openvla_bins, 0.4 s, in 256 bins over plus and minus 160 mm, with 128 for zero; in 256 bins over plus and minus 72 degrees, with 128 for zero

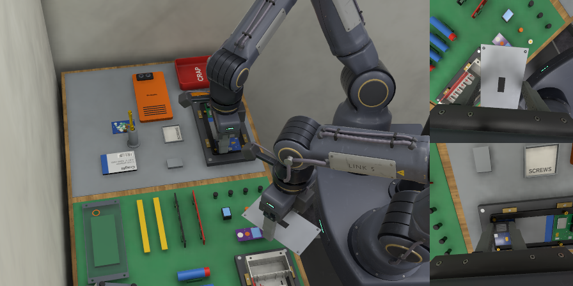R 16 -1 1393, -4 67 75, -19 -74 65, 27. L 128 147 1149, -4 66 75, 64 -55 53, 75. Base. Camera 1069, 4 -67 -74

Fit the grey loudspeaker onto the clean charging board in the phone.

128 132 133 128 128 128 44 128 128 128 128 128 128 150 128 128 128
